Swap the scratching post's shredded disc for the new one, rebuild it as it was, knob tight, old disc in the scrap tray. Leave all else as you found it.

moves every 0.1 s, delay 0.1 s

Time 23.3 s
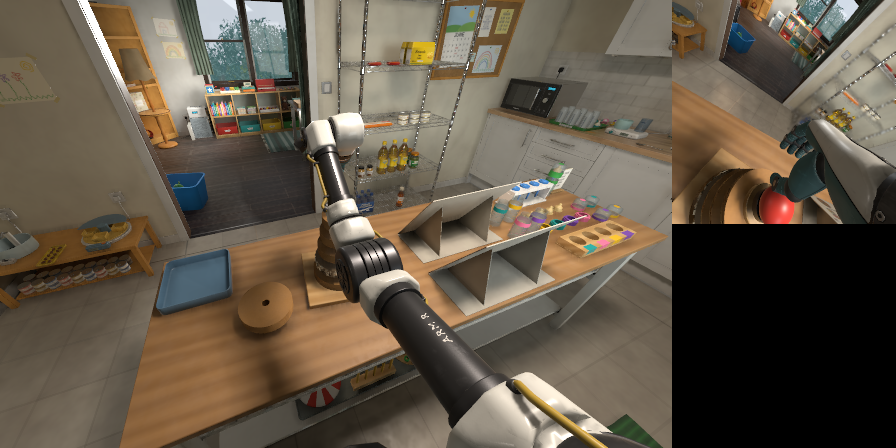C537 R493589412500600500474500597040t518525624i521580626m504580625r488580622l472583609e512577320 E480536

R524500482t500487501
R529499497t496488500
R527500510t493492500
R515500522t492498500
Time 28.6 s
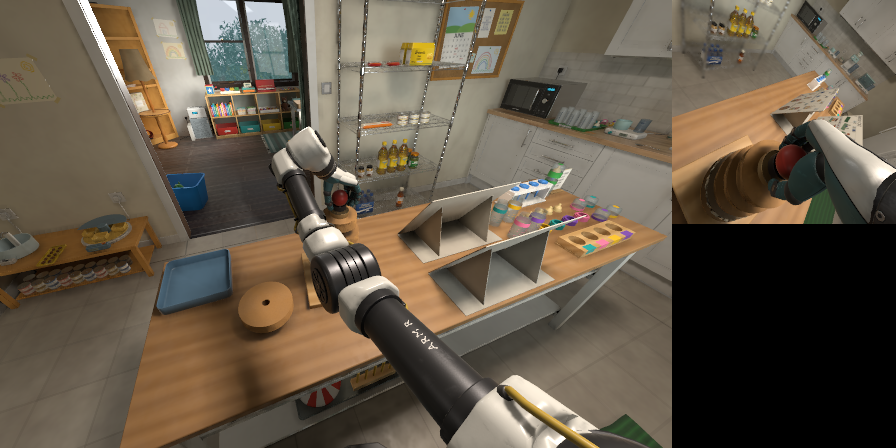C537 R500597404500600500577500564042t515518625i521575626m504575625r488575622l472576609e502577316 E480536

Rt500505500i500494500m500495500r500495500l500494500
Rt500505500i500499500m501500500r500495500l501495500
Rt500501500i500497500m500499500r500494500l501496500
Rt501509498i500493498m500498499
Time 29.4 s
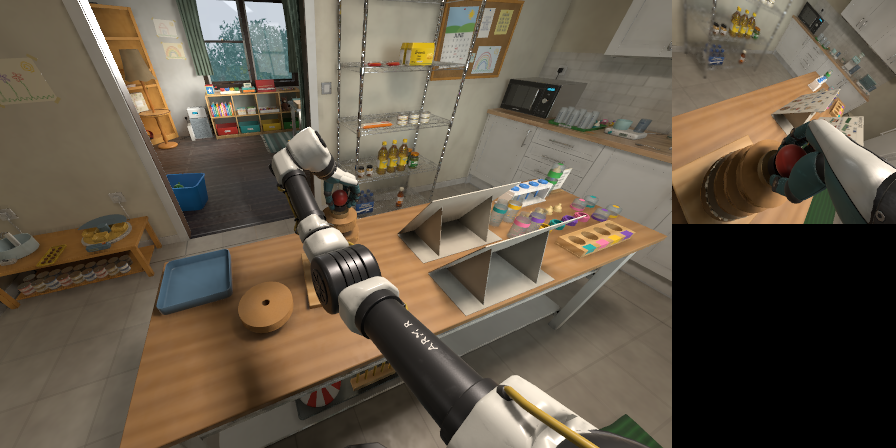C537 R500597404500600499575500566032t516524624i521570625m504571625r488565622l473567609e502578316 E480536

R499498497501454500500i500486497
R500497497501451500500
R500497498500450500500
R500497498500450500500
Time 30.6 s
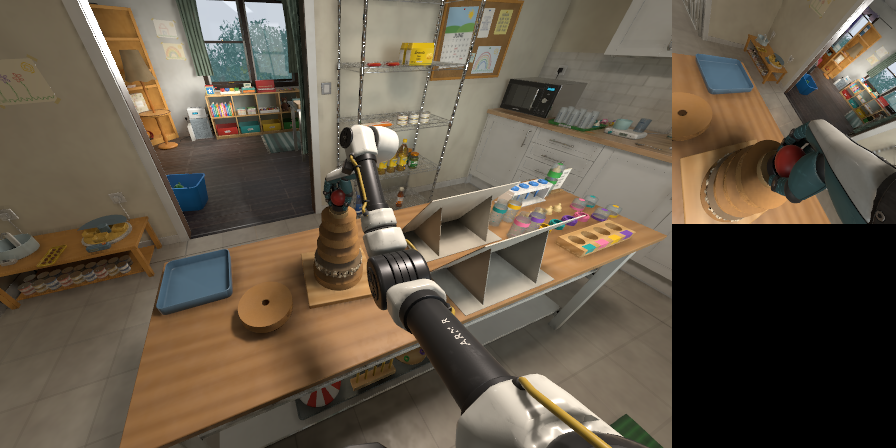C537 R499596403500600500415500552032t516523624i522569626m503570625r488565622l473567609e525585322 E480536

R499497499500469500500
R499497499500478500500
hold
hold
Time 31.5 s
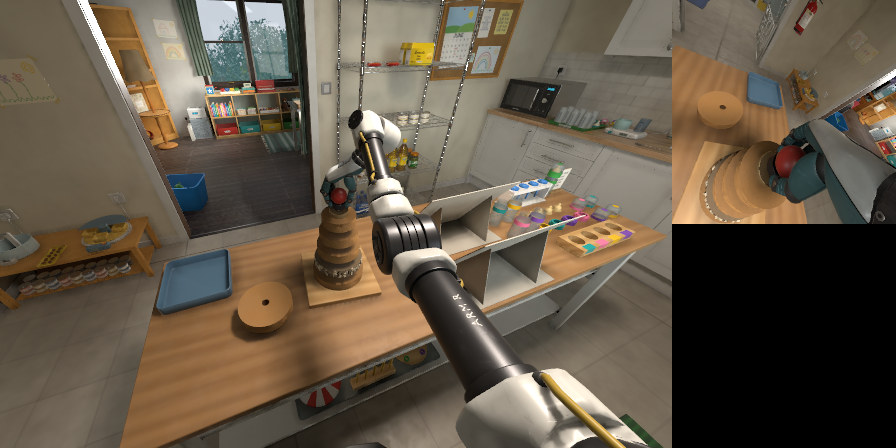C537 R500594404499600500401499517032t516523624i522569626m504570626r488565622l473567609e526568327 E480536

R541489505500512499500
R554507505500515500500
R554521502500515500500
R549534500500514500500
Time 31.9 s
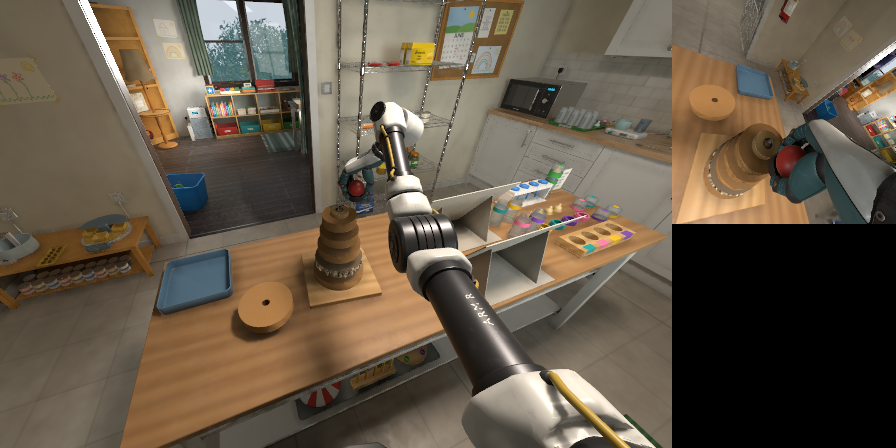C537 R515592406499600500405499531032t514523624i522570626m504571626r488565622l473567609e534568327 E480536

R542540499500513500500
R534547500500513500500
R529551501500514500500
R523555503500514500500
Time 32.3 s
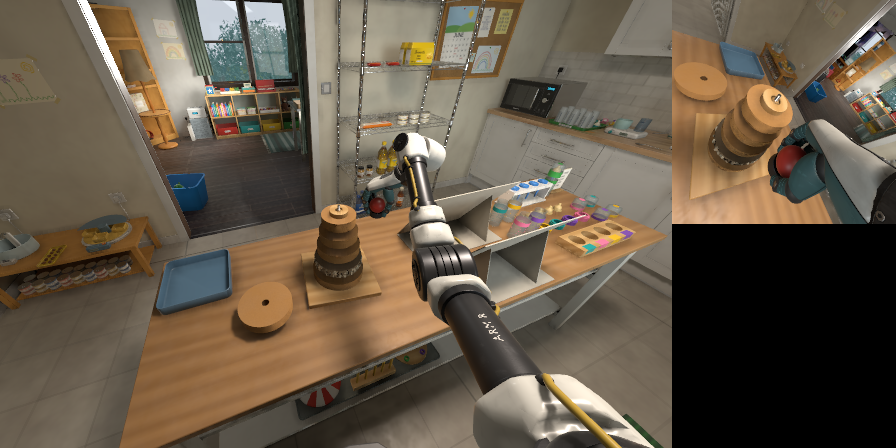C537 R530608407499600500412499548032t514523624i522570626m504571626r488565622l473567609e545582324 E480536

R520556504500515499500
R518556503500514499500
R519556500500515500500
R522555496500515500500
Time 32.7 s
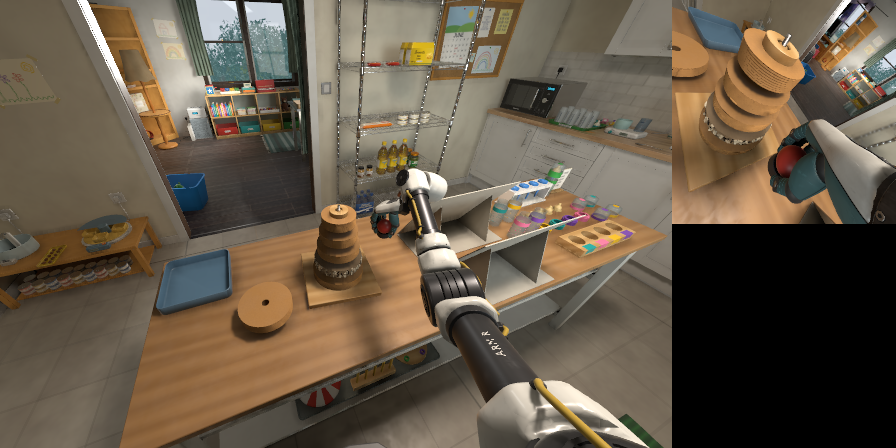C537 R538630409499600499423500563032t514523624i522570626m504571626r488565622l473567609e550593318 E480536

R526553492501516500500
R528550487501516500500
R528550484501517500500
R520550486500516500500t503521495m500492497
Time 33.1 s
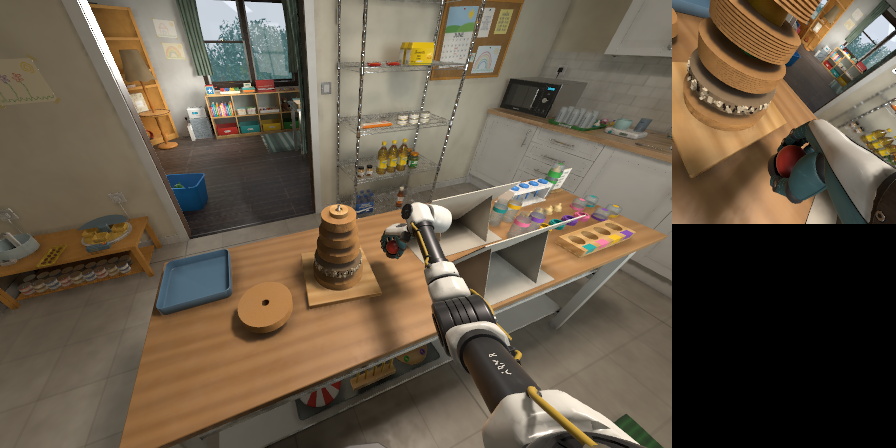C537 R548651406499600500437500578032t514523624i522570626m504571626r488565622l473566609e556604311 E480536

R512551490500513500500
R505543494500508499500
R501531497
R499515498
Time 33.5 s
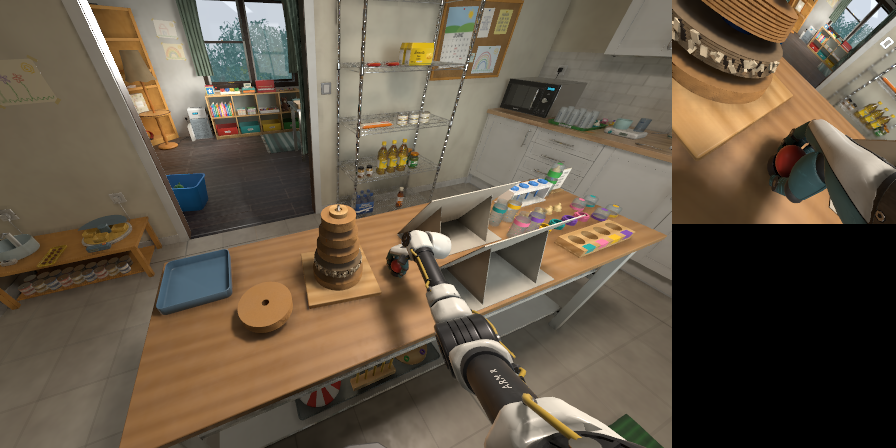C537 R553669403499600499450500587032t516523624i522570626m504570625r488565622l473566609e558610305 E480536

hold
R499499498
hold
hold
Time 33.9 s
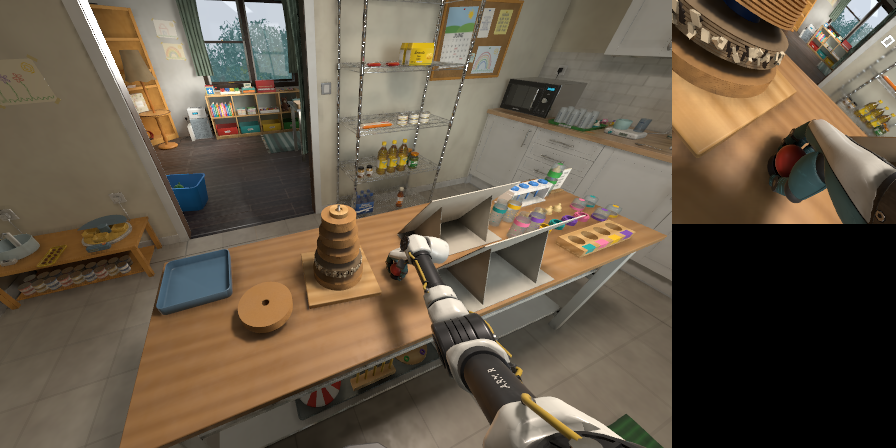C537 R553672403500600500450500587032t516523624i522570626m504570625r488565622l473566609e556610305 E480536

hold
Rt500511498i499494499m500497499
Rt500501500i500499500m500499500
Rt500498500i500502500m500502500r500502500l500502500
Rt500496500i500504500m500504500r500505500l500505500
Rt500490500i500511500m500511500r500515500l500516500
Rt500489500i500512500m500512500r500516500l500516500
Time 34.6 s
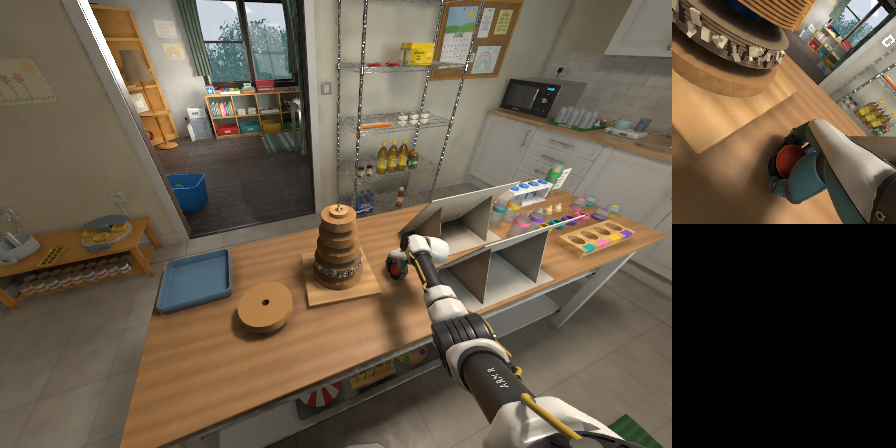C537 R553672403500600500450500587039t516520625i521573626m503574625r488568622l472570609e556610305 E480536

Rt500493500i500511499m500507500
Ri499507499
Ri500501500
Ri500498500
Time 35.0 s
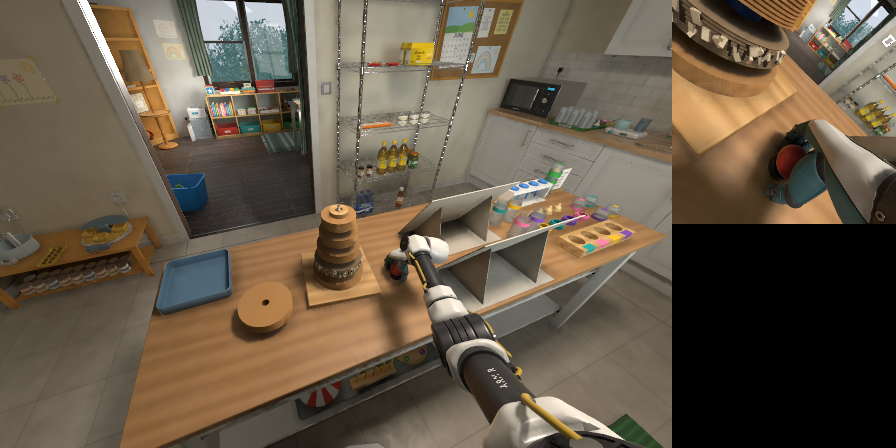C537 R553672403500600500450500587059t515511625i521585625m503583625r488583622l472584609e556610305 E480536

R500491499i500497500
R500480499
R500467499
R499457498
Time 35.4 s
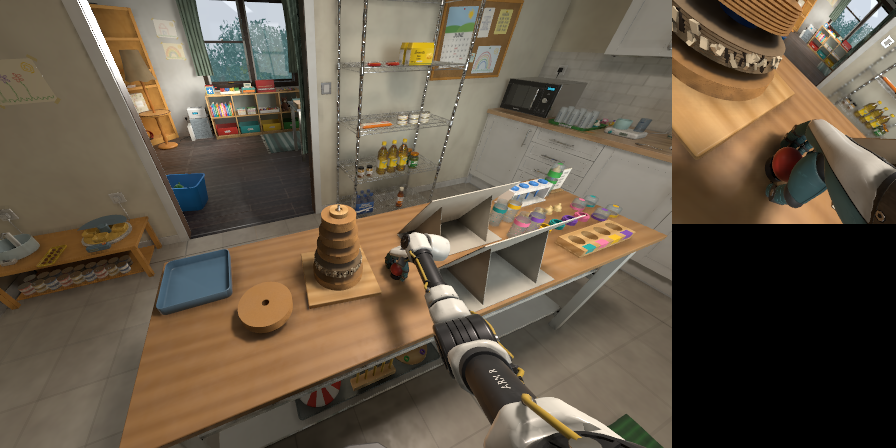C537 R553668403500600500450500587057t515511625i521583625m503583625r488583622l472584609e557611305 E480536

R500454498
R500458499
R500470499
R499484499
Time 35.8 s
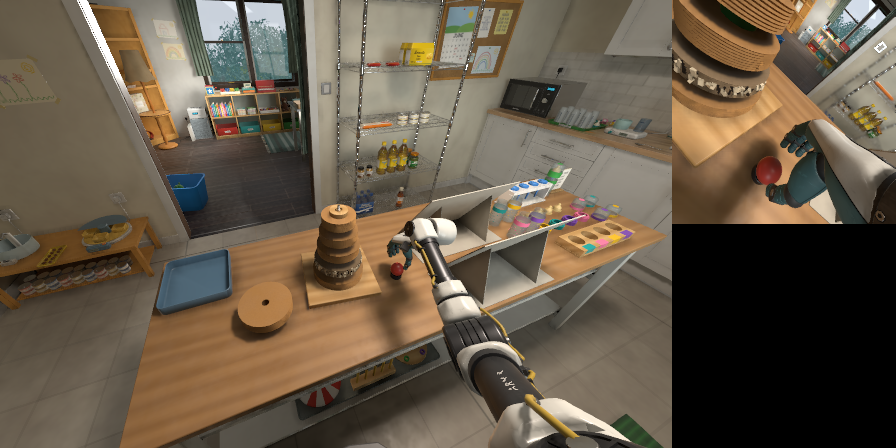C537 R553653403500600500450500587057t515511625i521583625m503583625r488583622l472584609e561610304 E480536

hold
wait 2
Rt499495500i500507499m501503500r500501500
Rt499479498i500523495m500516498r500509499l500504499
Rt498465492i500533491m500529494r500520497l499516495
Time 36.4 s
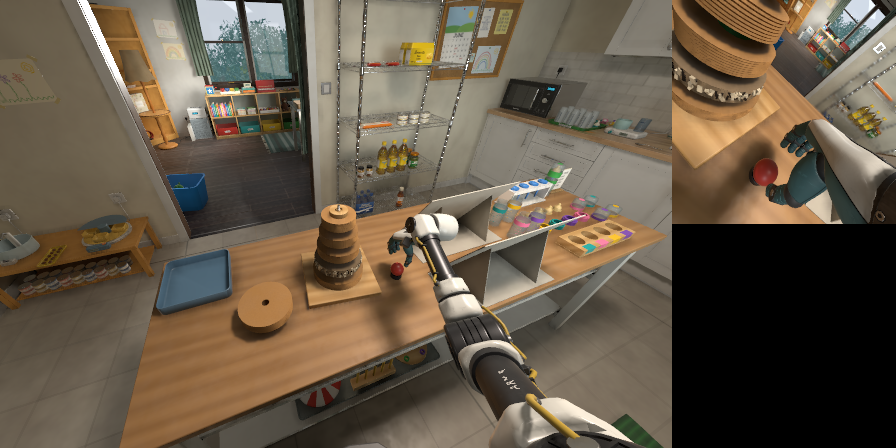C537 R553651403500600500450500587059t515510625i521584625m504583625r488583622l472584609e562610304 E480536

Rt500463485i500538484m500536488r500538488l498526488
Rt499473485i500526486m500531485r500537484l498530481
Rr500525487l499522483
Rt501495495m500509494r500512493l500511490
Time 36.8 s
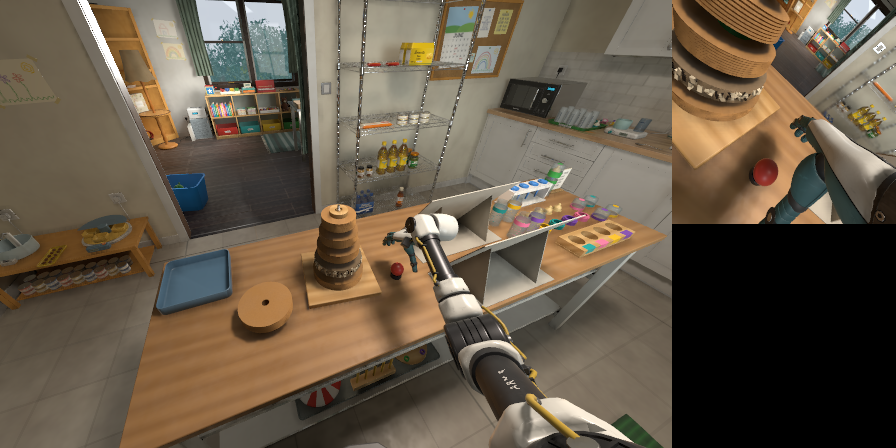C537 R553651403500600500450500587096t514469613i521626610m504622614r488619612l471610598e562610304 E480536

Rt502498497l499507492
R498496499t501500499i500499501m501500500r500501500l499503496
R492488502501498500500m500499501r500499501
R484477505501496499500t500502501r500497502l501499502
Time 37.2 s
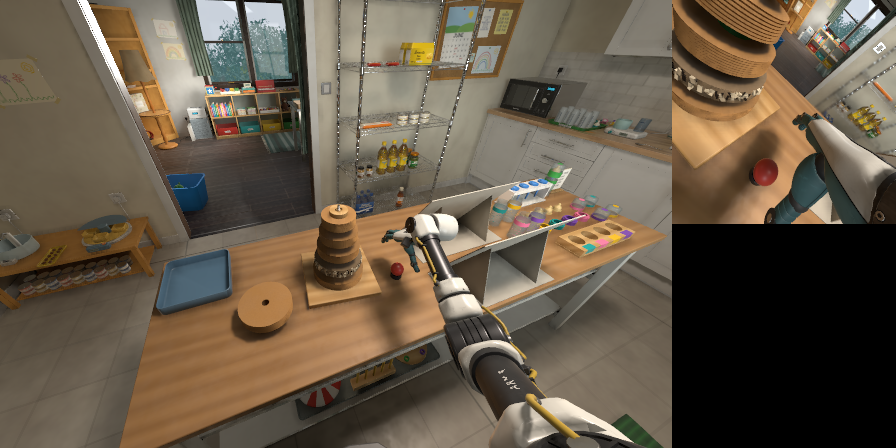C537 R553651403500600500450500587096t515464607i521630607m504630609r488631605l470624585e562610304 E480536

R474464509501494497500t500504503i500497502m500498501r500497502
R467456512501492496500t500503503i500495504m500496504r500496503l501498503
R463451514502491496500t500501501i500498501m500499500l501498503
R462451513502492495500t500505503i500496502m500498501r500496503l501497504
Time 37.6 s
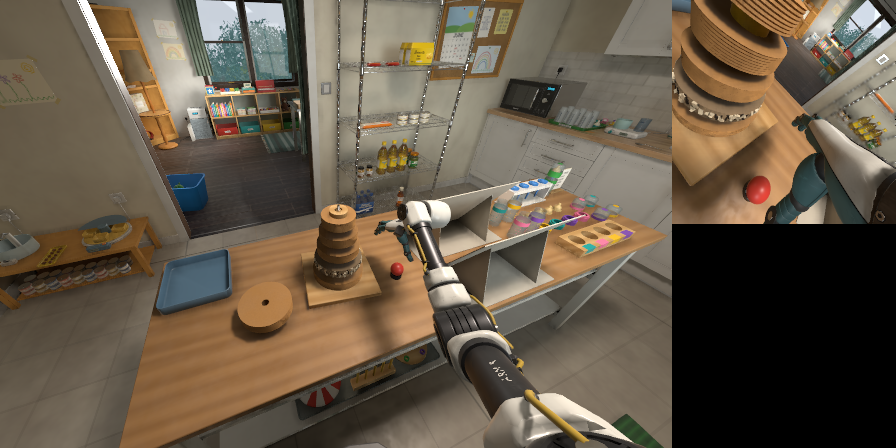C537 R545640407502600501444500583096t515467609i521627610m504628610r488627607l470623586e555606309 E480536

R460450512503493495500t500503503i500497503m500496503
R459451511503493495500t500503503i500497503r500496503l501497503
R458452509502493496500t500502502i500497503m500496504
R456453505501492497500i500495504m500496504r500496503l500498502
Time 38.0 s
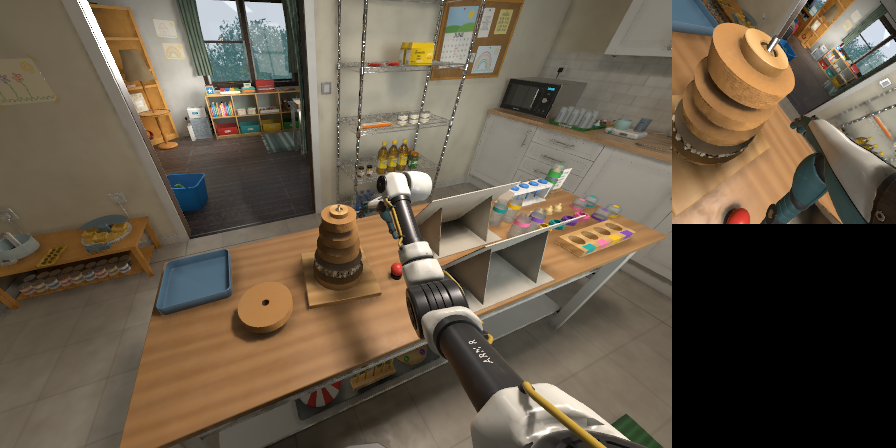C537 R531622412508600505436501577096t515471613i521623613m504624614r488623611l472618591e543597317 E480536

R454455499500491499500t500502501i500496503m500496503
R452458493498490500500t500501501m500497502r500498502l500499501
R453464485496488503500t500502501i500497501
R454471478495486505500t500502501i500499500
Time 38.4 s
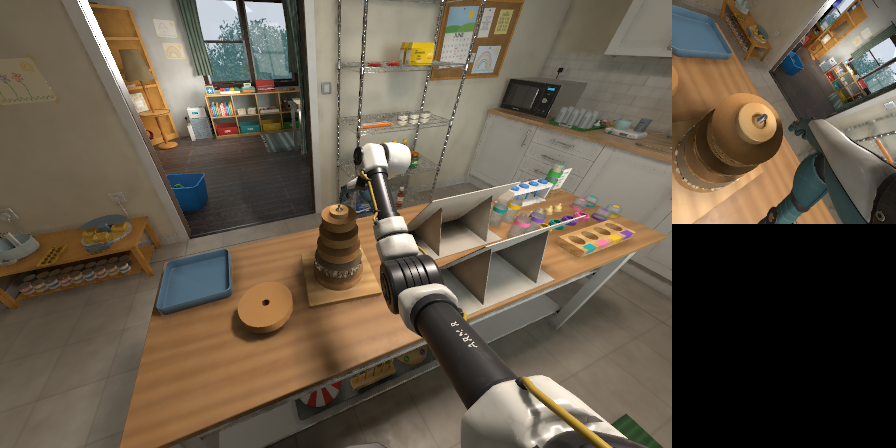C537 R514606413510599506428503569096t515473614i521618617m504619618r488619614l472616593e530586322 E480536

R465484473495486507500t500504502i500497501m500498501
R476496473496488507500t500510504i500495502m500496501
R490502481497493505500t500500501i500501500m500500501
Rt500497499m500501500
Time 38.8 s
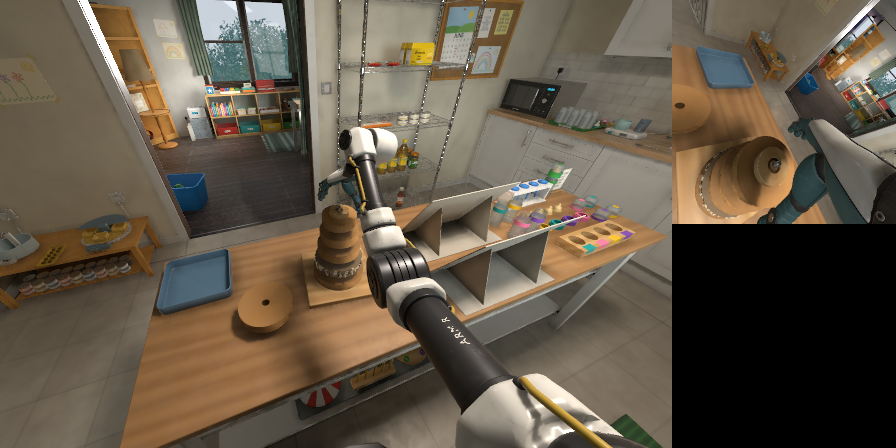C537 R500599404502600501417501555096t515478617i521615618m504617618r488619614l472615594e526585322 E480536

Rt500495498
Rm500501499
R499498498
R499498498
hold
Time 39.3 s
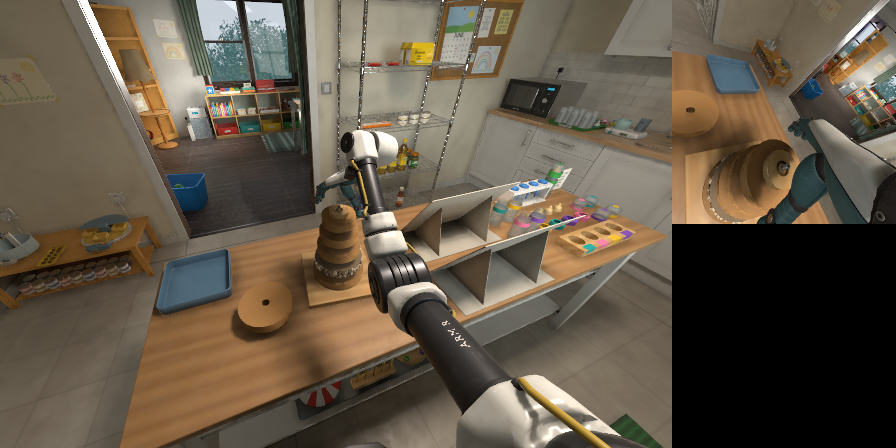C537 R499600402500600499415500553096t515476616i521617617m504618618r488619614l472615594e526587321 E480536

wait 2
R500504498
R500509498t500501501i500499501m500498501r500498501l500499501
R500515498t500503502m500499501
R499516499t500501501i500498502m500497502r500497502l500498502
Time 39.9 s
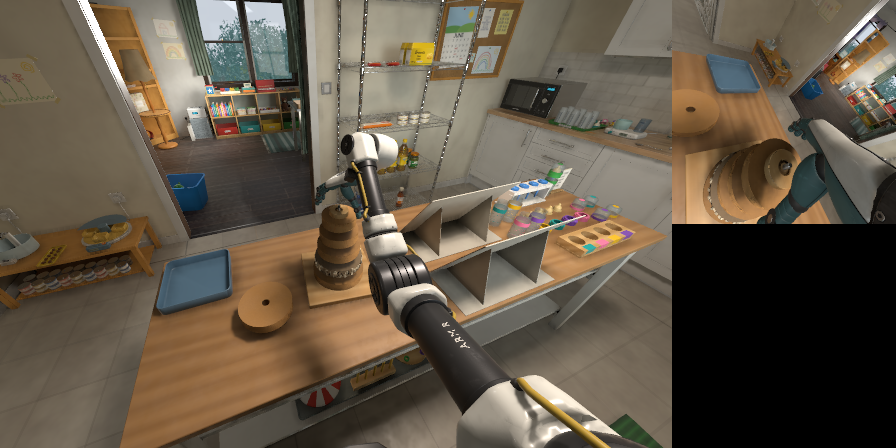C537 R499602402500600499415500553096t515476616i521617617m504618618r488619614l472615594e526588321 E480536

R499518498t500502501i500499501m500499500
R499516498t500505502i500496501m500498500
R499510498t500501500i500498500m500500501
Rt500503501i500497501m500499501
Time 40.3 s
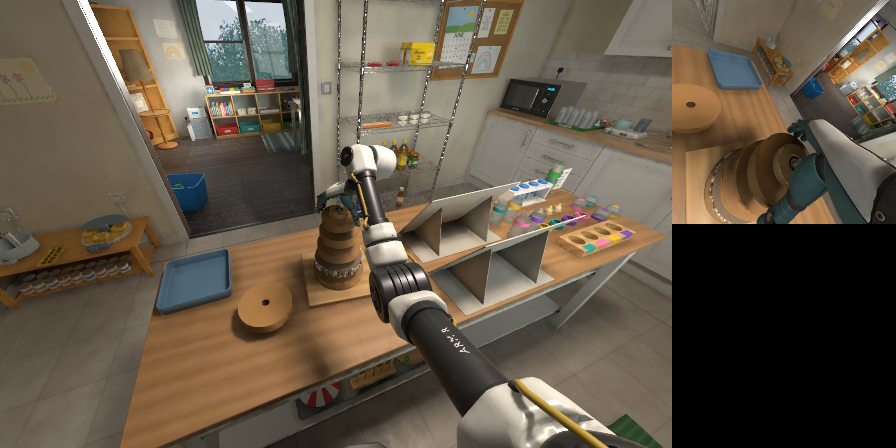C537 R499608402500600499415500553096t515479618i521615619m504616619r488616616l472613596e527591319 E480536

Rt500507502i500496502m500497501
Rt500498500i500499502m500495503r500495503l500495503
Rt500501502i500498502l500495504
Ri500497502m500497503r500495503l500496503
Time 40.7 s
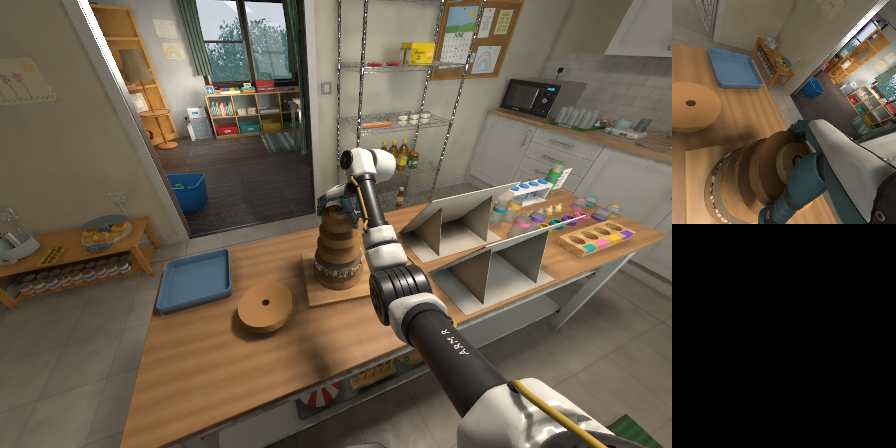C537 R499610402500600499415500553096t515484620i521611621m504613621r488615617l472612597e527592319 E480536

Rt500505503i500494503m500495503r499495503l500495504
Rt500503501i500499500m500495502r499495502l500494504
Rt501502500m500494501r500495501l500495503
Rm500495500r500495500l500497502
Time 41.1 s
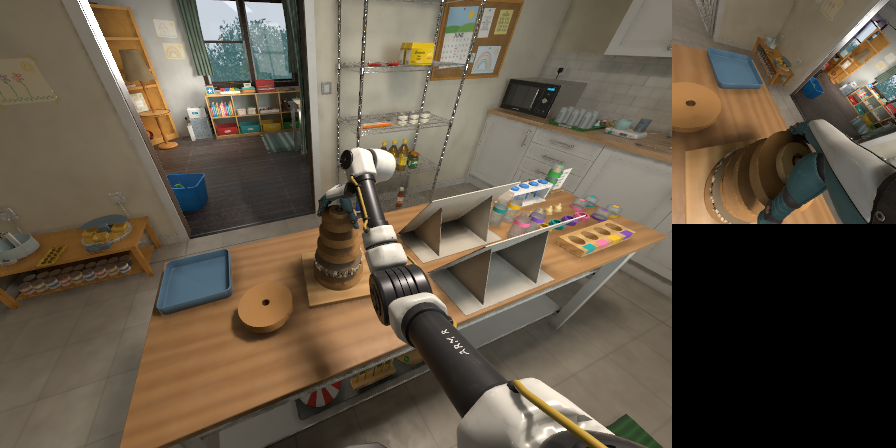C537 R499610402500600499415500553096t515482621i521611622m504608625r487608621l472605602e527592319 E480536

Rt500505502i500498501m500501500
Rt499511504i500496502m500500501
Rt499516505i500493503m500498501
Rt500516504i500492503m500495501r500499501
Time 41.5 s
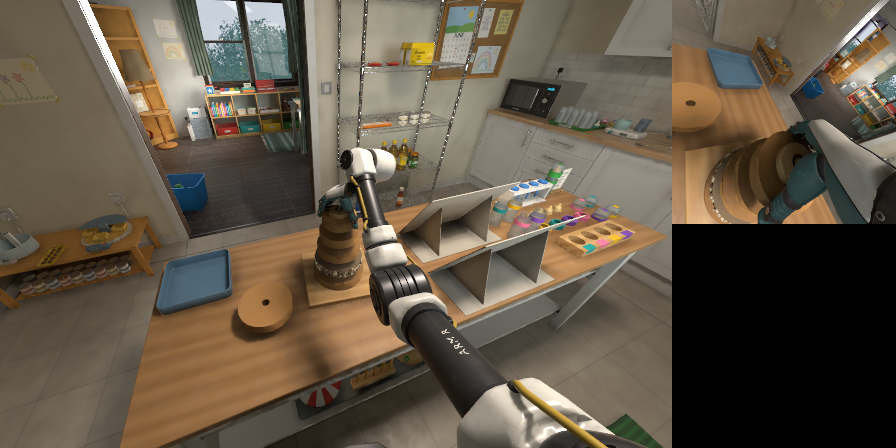C537 R499610402500600499415500553096t515484621i521609622m504607625r487603621l472602604e527592319 E480536

Ri500491503r500498501
R499497499r500496501
R499488499t500512503
R499477499
R499465499
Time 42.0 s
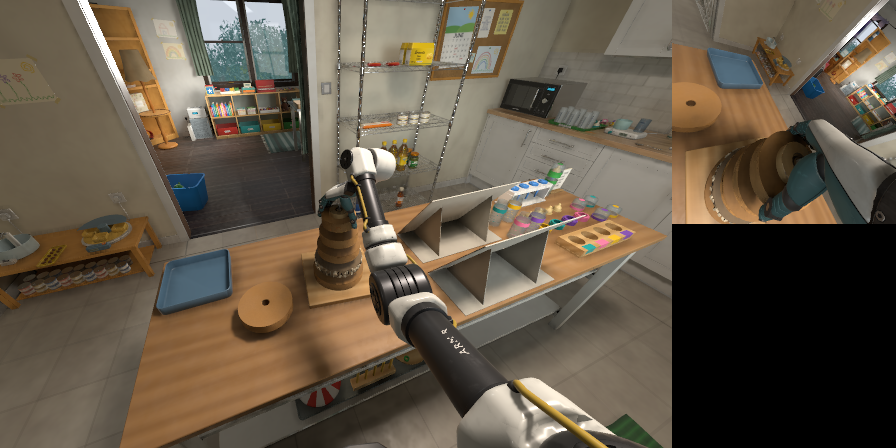C537 R499609402500600499415500553096t515487622i521609623m504606625r487603621l472602604e527591319 E480536

R499461498
R499461498
R499467498
R500479498
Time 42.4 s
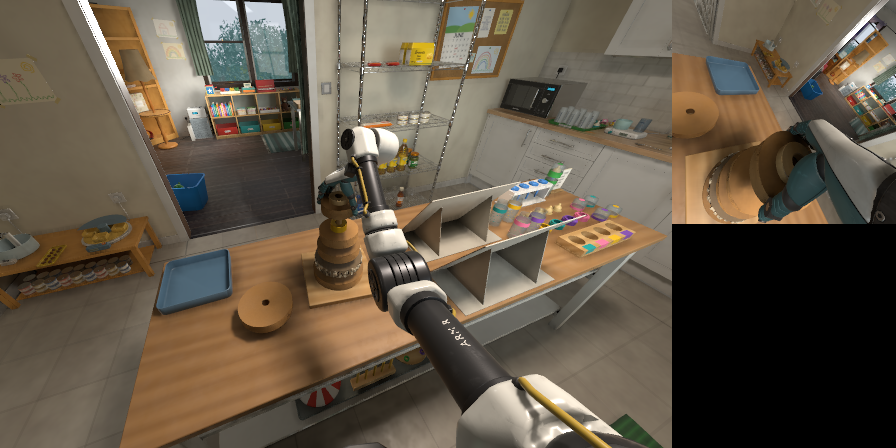C537 R499596402500600500415500553096t515487622i521608623m504606625r487603622l472602604e526585322 E480536

hold
hold
hold
Rt498513503r501498501
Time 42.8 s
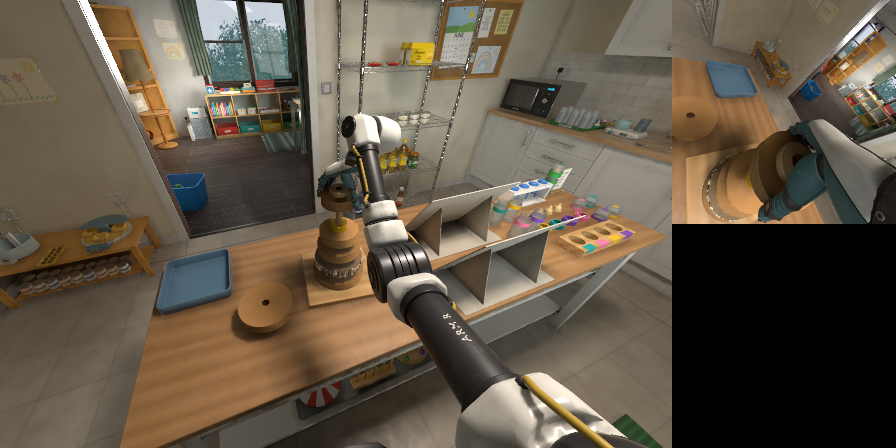C537 R499591402500600499415500553096t515487622i521608623m504606625r487603622l472602604e525582323 E480536

hold
hold
hold
R491492493501499500500
R481487487
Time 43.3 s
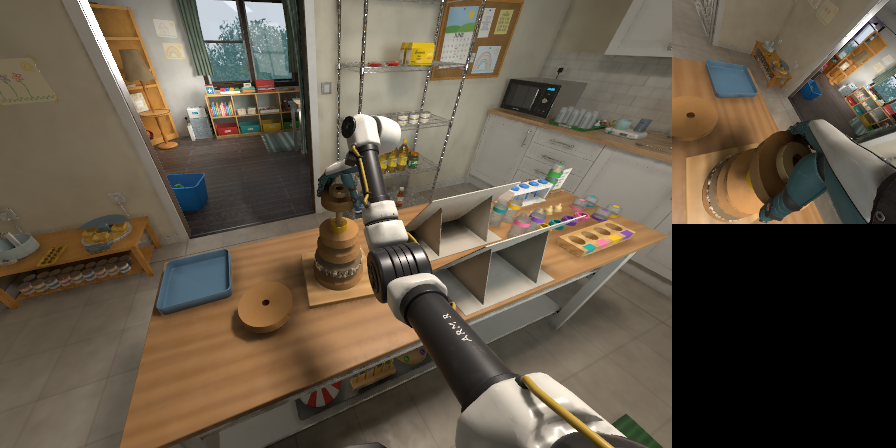C537 R499591402500600499415500553096t514487622i521608623m504606625r488603622l472602604e525582323 E480536

R467487478501498500500t500512503i499492502m500495500
R460494471500498500500
R460509466500497501500
R466524465500497501500
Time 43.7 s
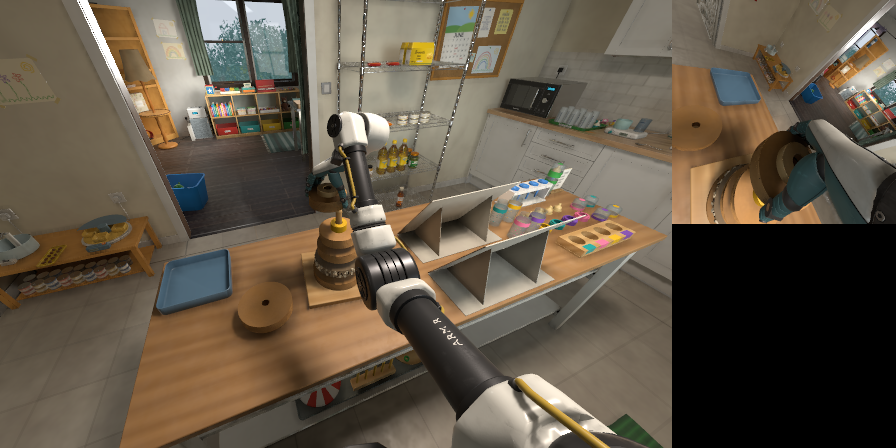C537 R489588395500600500414500551096t514487622i521607623m504606625r488603622l472602604e519584320 E480536

R477538465500496500500
R485543466500495500500
R493546466500494500500
R499546467500493501500
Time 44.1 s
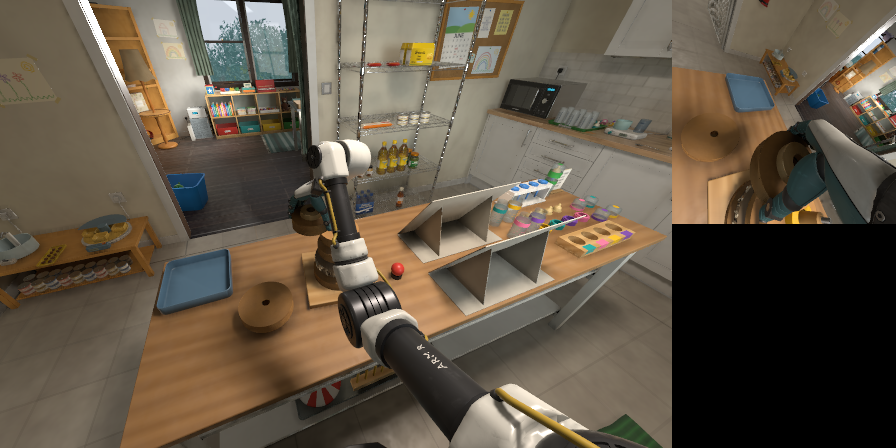C537 R480601383499600501412499547096t514487622i521607623m504606625r488603622l472602604e513599311 E480536

R506547466499492500500
R511545467500491500500
R516545468500491500500
R518544469500491501500t501511503i500494502m500495501r500497501
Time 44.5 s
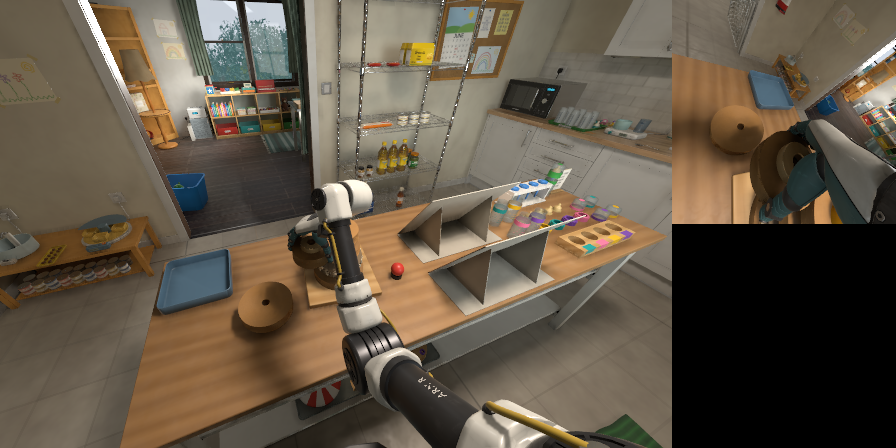C537 R481619371499600500408499538096t514487622i521607623m504606625r488603622l472602604e516614299 E480536

R521544470499492500500
R523544471500492500500
R524544471500492500500r500499500
R524545472500492500500
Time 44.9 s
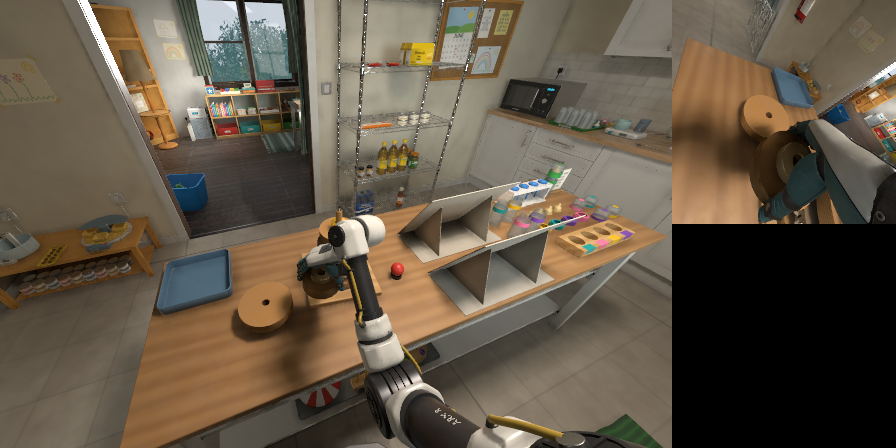C537 R489636360498600500404498528096t515486622i521607623m504606625r488603622l472602604e527626288 E480536

R522546475500493500500
R520548478500493500500
R515549483500494501500
R509547489500495501500
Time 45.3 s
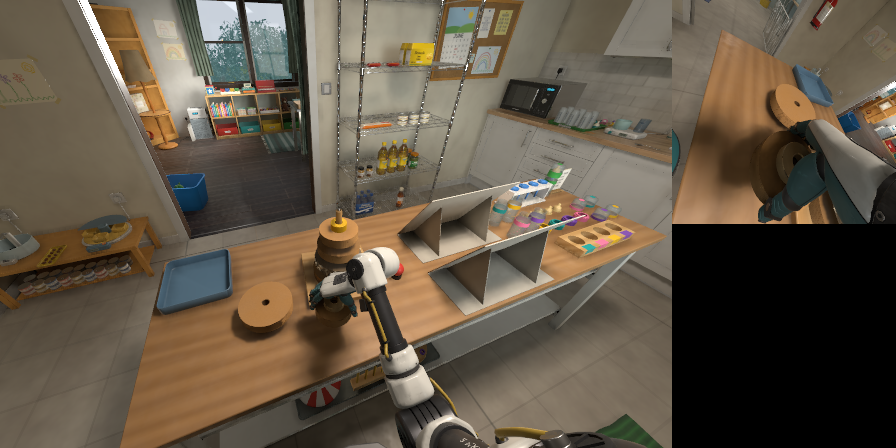C537 R497654350498600500402498518096t515486622i521607623m504606625r488603622l472602604e539633277 E480536

R504539494
R501529497t498511503r500498500
R499516499
hold
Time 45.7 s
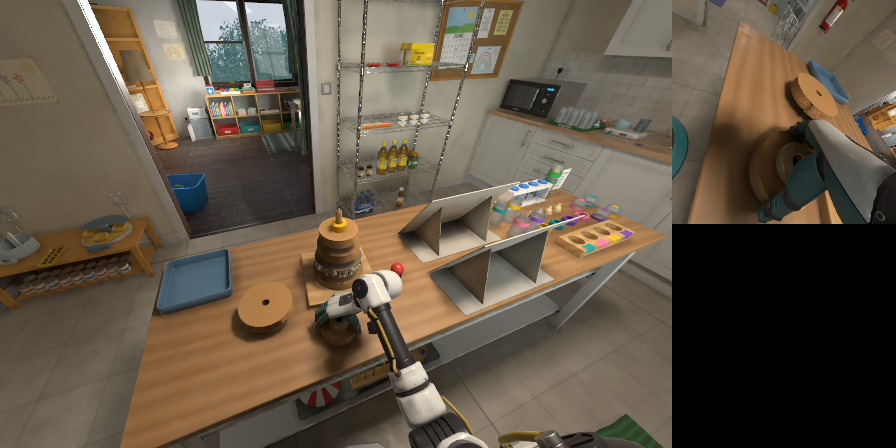C537 R500670348497600500401497514096t515486622i521607623m504606625r488603622l472602604e543634271 E480536

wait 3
Rt500506502i500497501m500498500
Rt499500500i500499500m500499500r500499500
Rt500498499i500502499m500502500r500502500l500502499
Rt500496497i500504497m500504498r500505500l500503498
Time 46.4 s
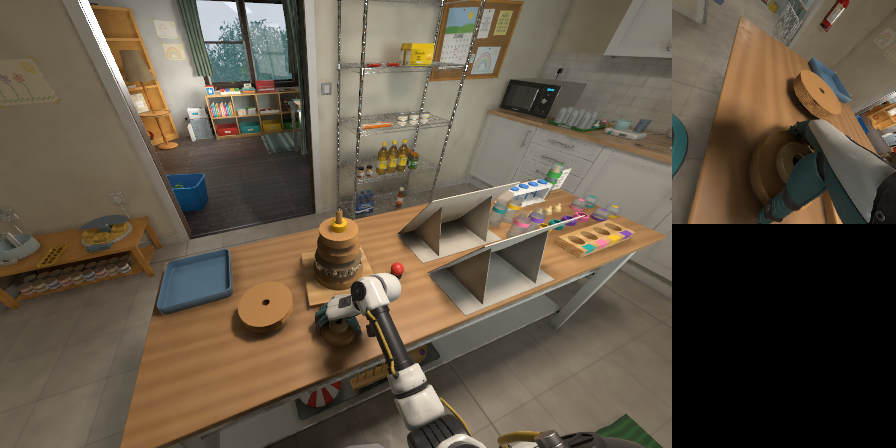C537 R500671348497600500401497514096t514484621i521608622m504606625r487603622l472602604e543634271 E480536

Rt500494496i500508495m500510494r500509496l501508495
Rt501496496i500508495m500508495r500511495
Rt500499498i500503499
Rt503500500m500501500r500504498l499504497
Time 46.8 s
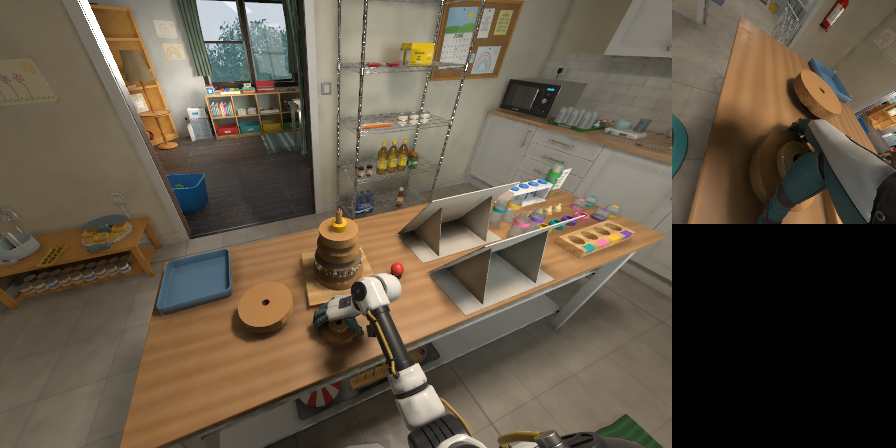C537 R500672348497600500401497514096t515478617i521615618m504615620r487612618l473608600e543634271 E480536

Rt504500501l499504497
Rt500500501
R500494499t497500500
R500487499t497500500
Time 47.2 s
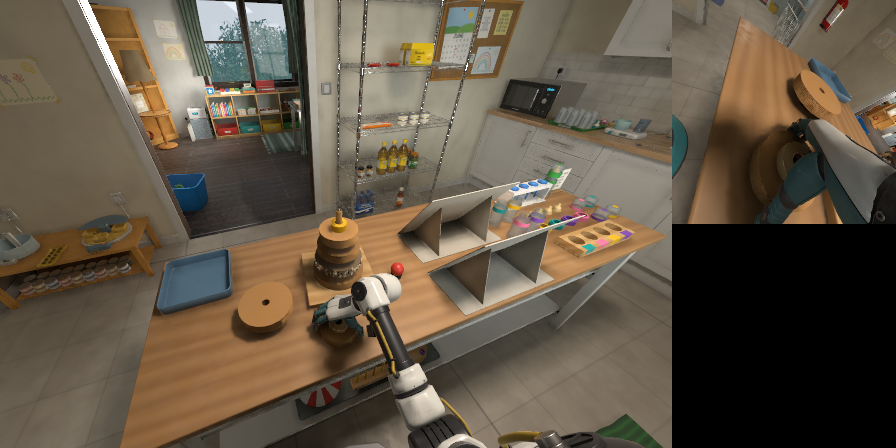C537 R500672348497600500401497514096t518478618i521615619m504616620r487616617l472612597e543634271 E480536

R500478499
R499470499
R499468500
R499471500
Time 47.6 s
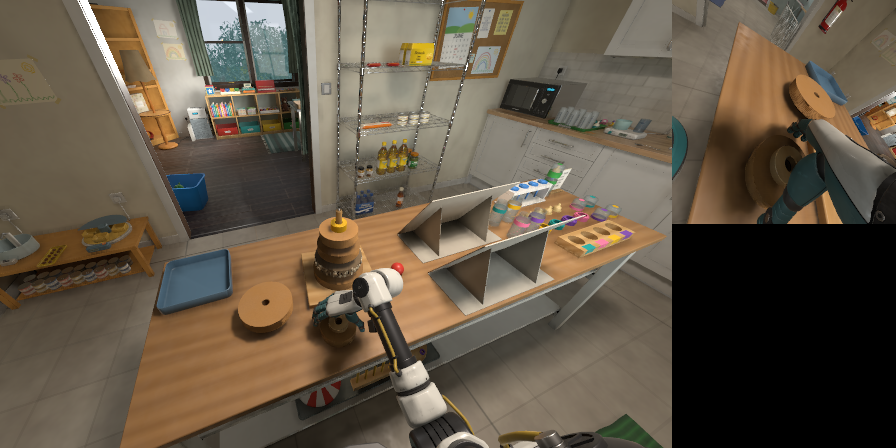C537 R500665348497600500401497514096t515478618i521615619m504616620r487616617l472612597e544634272 E480536

R500480499
R499490499
R499496499
hold
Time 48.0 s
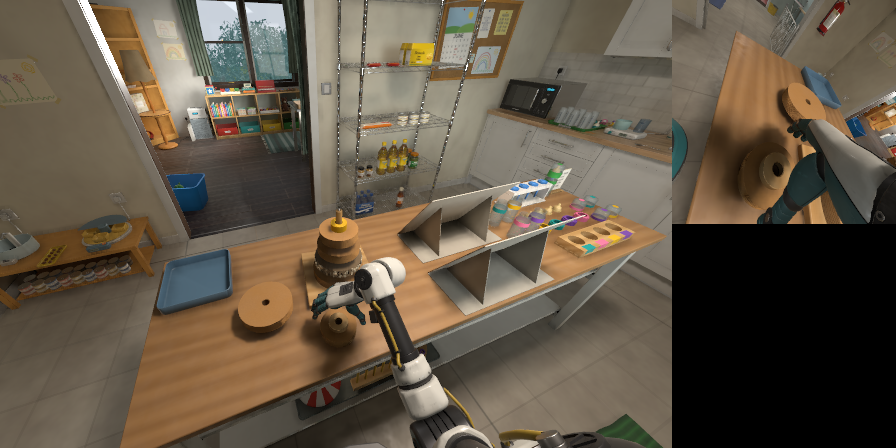C537 R500657348497600500401497514096t515478618i521615619m504616620r487616617l472612597e544633274 E480536

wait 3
R500499499
R500500500
hold
R499499499
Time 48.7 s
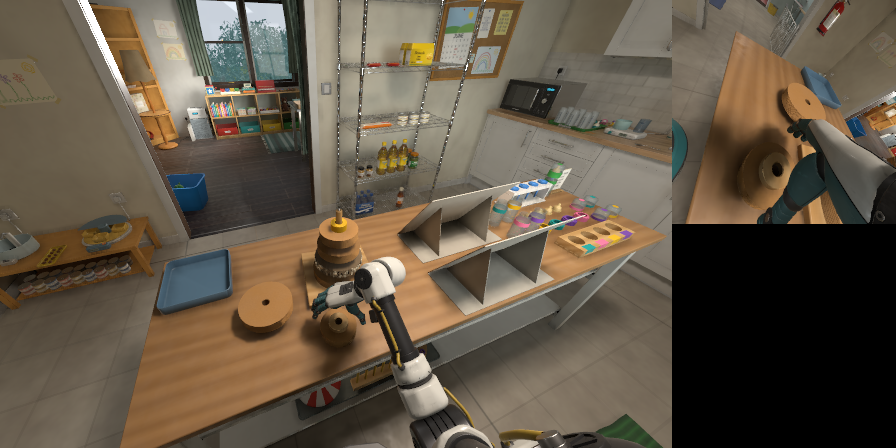C537 R500658348497600500401497514096t515478618i521615619m504616620r487616617l472612597e544633274 E480536

hold
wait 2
Rt500501500i499499501m500493501r500498500
Rt500504502i497496503m500468499r500477503l500492505
Rt500507504i495493504m501441481r501441490l502463510
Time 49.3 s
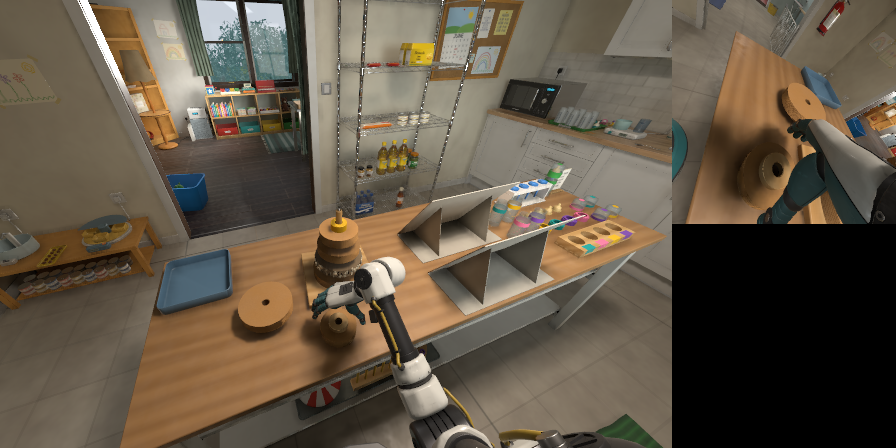C537 R500657348497600500401497514096t515479618i520614619m504611621r487614617l472612597e544633274 E480536

Rt500508504i495492504m502440460r502433465l506434491
Rm502464461r502453450l507438460
Ri499497501r502482464l505467456
hold
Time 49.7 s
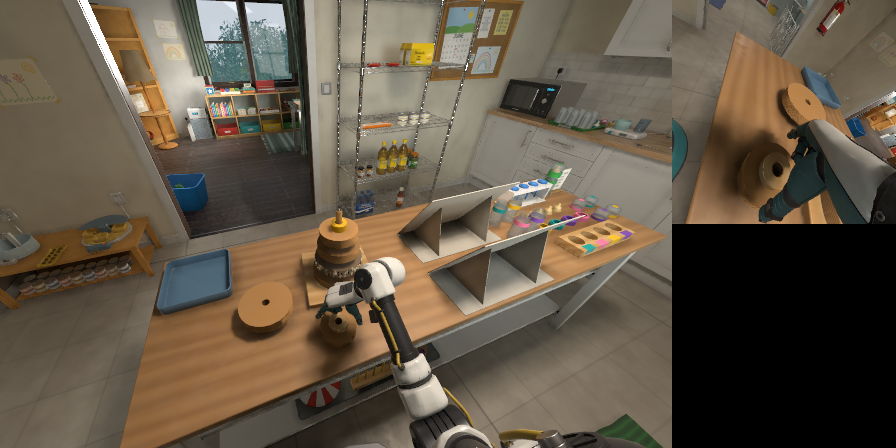C537 R500657348497600500401497514074t515487622i515606623m506546582r489541577l479539578e544633274 E480536

Rm500498494
Rr500500498
Rr500500498l500500498
Rm500500499r500500498
